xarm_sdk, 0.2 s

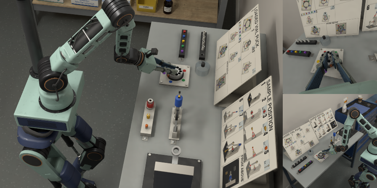R 473 316 70, 78 30 -55, 35 -94 -1, 16. Base. Camera 492 -1057 1536, -7 63 -77, 99 13 2
arm.set_servo_cartesian([473.0, 315.7, 70.1, -179.2, -56.4, 20.1])
arm.set_gripper_position(100)
base.move(0.0, 0.0, 0.0)

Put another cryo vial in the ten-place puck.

arm.set_servo_cartesian([487.5, 338.6, 82.9, -179.2, -56.4, 20.5])
base.move(-0.1, 0.0, 0.0)
